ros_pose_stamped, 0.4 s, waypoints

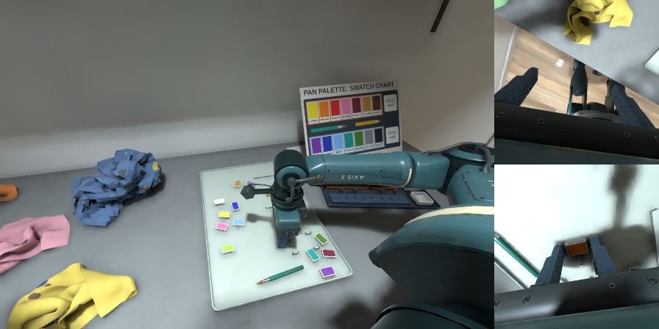R 346 -281 19, 0 -1 -100, 87 -49 0, 41. L 283 210 283, 0 0 -100, 0 -100 0, 110. Base. Head -30 36. Camera 105 -44 477, 70 -40 -59, -50 -87 0
right_pose: {position: {x: 0.3463, y: -0.2806, z: 0.0191}, orientation: {x: 0.863, y: 0.505, z: -0.003, w: 0.001}}
right_gripper: {position: 0.0408}
left_pose: {position: {x: 0.2834, y: 0.2100, z: 0.2832}, orientation: {x: 1.000, y: 0.001, z: 0.001, w: 0.000}}
left_gripper: {position: 0.1100}
base: {forward: 0.0000, left: 0.0000, turn_left: 0.000}
head: {pan: -0.523, tilt: 0.629}

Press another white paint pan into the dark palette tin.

right_pose: {position: {x: 0.3463, y: -0.2806, z: 0.0189}, orientation: {x: 0.863, y: 0.505, z: -0.003, w: 0.002}}
right_gripper: {position: 0.0188}
